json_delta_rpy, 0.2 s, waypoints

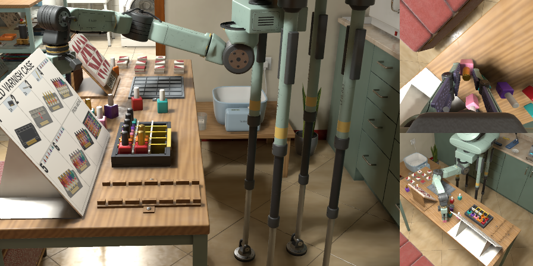R 819 180 67, 0 0 -100, -75 -66 0, 27. Base. Camera 737 1594 562, -21 -89 -40, -97 23 1

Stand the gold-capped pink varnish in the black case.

{"arm": {"position": {"x": -0.1, "y": 0.2, "z": -0.7}, "grip": 0.06}}
